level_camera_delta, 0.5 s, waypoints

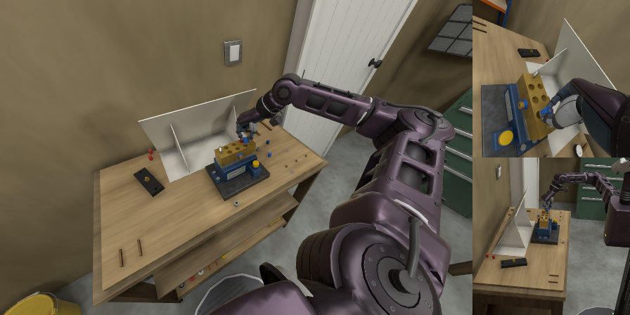R 32 348 413, 0 100 0, -94 0 33, 3, tips 13 28 105, 13 51 105, 5 37 56, -8 35 50, -18 34 45. Base. Head -32 47. Camera 541, 0 73 68, 100 0 0

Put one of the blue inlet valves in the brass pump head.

R501509501500500500497t501507498i501494498m500500500r500500500l500500500 B500500500
